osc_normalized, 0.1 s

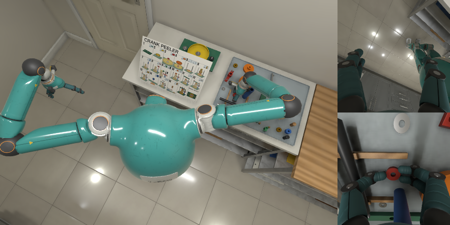R 252 -521 6, 0 1 -100, 89 -45 0, 23, tips 0 -23 130, 12 16 131, -12 18 131. L 232 430 278, 0 0 -100, 0 -100 0, 126, tips 0 75 145, 12 -74 147, -12 -74 147. Base. Camera -183 -46 1131, 30 -3 -95, -9 -100 0

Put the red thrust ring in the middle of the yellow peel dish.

[0.000, 0.000, 0.000, 0.000, 0.000, 0.000, 0.88, 0.000, 0.022, -0.009, 0.000, -0.014, -0.010, 0.000, -0.010, -0.008, 0.000, 0.000, 0.000, 0.000, 0.000, 0.000, -1.00, 0.000, 0.000, 0.000, 0.000, 0.000, 0.000, 0.000, 0.000, 0.000, 0.000, 0.000, 0.000]
